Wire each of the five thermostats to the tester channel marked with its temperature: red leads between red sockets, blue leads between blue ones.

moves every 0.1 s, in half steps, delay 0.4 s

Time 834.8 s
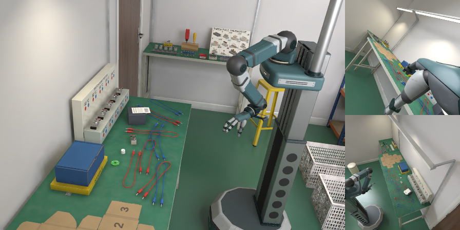C528 R600715617462588472425452454096t515488623i521606624m504606625e588619614

hold
Rt507504501i500503499m500501500
Rt537527501i501509496m500509499
Rt558557487i503525486m500522495
Rt552583467i505531479m500539482
Rt513590452i505531475m500536479
Rt488565462m500524483
Rt480535479i501503496m500508493
Rt488512493i500499501m501499501
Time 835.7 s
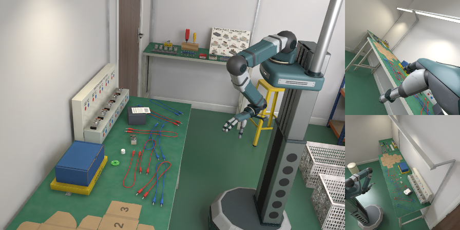C528 R600715617462588472425452454090t549509624i522614621m504615624e588619614

Rt494498505i501491509m501468519
Rt490490513i502482515m501414513
Rt483483516i503478517m501394471
Rt477481515i502482512m501422442
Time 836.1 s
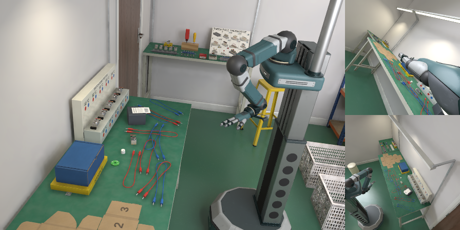C528 R600715617462588472425452454035t564598578i527643598m504651604e588619614

Rt482489505i501489506
Rt489493502i499489505m500497475
Rt496498498m500501493
Rt499497501m500501497
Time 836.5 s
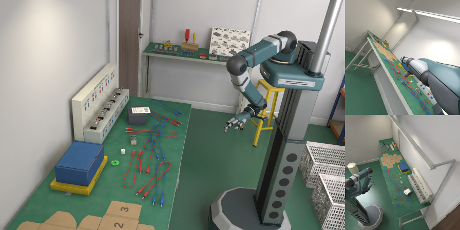C528 R600715617462588472425452454000t551592589i529626613m505570619e588619614

R489488502499504498500t501497500
R472468503497510492500t500498501
R455452507496520482500
R444444509492528468500
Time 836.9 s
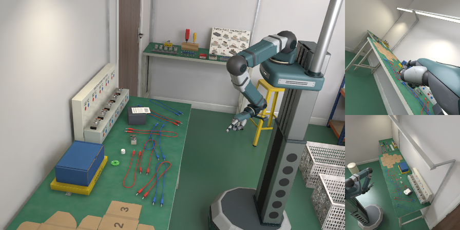C528 R600715617462588472425452454000t533581594i529611621m505540565e588619614

R440440509488536458500
R438438510484540451500
R439440512485544448500
R439440512485546448500
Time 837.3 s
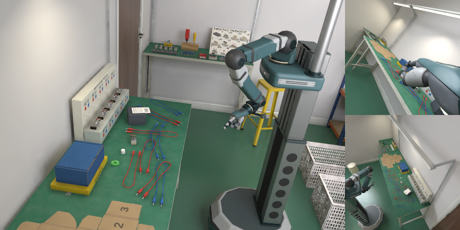C528 R595710617465590473419456461000t533578594i528610622m506541564e584609616

R438438515487548449500
R438438515488548451500
R438438515490546454500
R440438514493542462500
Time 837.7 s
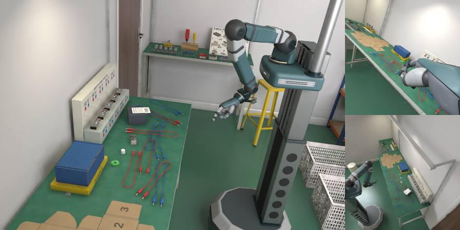C528 R584698619488594469402483489000t533578595i528610622m506541564e581575625

R445442513496530474500
R454450512499516487500
R469466510500506496500
hold
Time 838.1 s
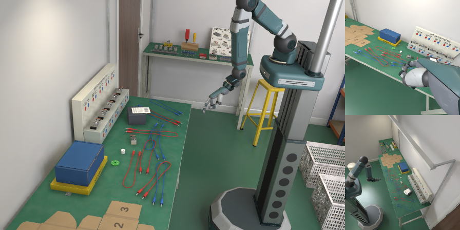C528 R572685620508592461404518522000t533578595i528610622m506541564e593545637

R497498502500500500500
hold
hold
B503500499
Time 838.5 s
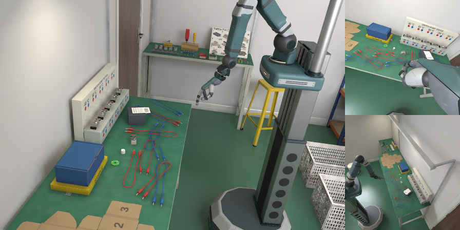C528 R563675622513590457411530536000t533578595i528610622m506541564e601534643

B510500497
B521500494
B532500491
B542500489
